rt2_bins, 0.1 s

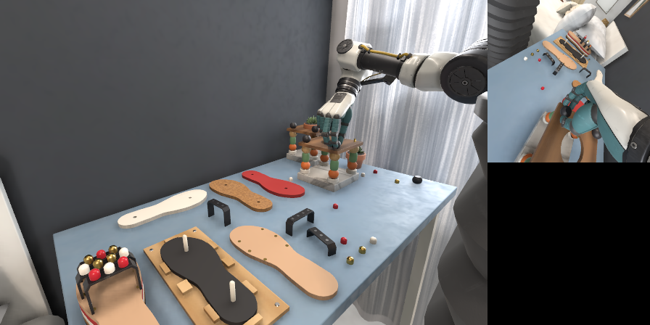R 477 -376 147, 0 0 -100, 3 100 0, 21, tips 15 29 124, 24 65 125, 6 65 124, -10 40 65, -21 39 59. Base. Camera 129 296 346, 70 -63 -33, -68 -73 -4

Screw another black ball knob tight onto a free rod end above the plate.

0 128 128 128 127 128 91 244 129 139 123 127 123 126 128 124 126 128 128 126 128 128 126 128 128 128
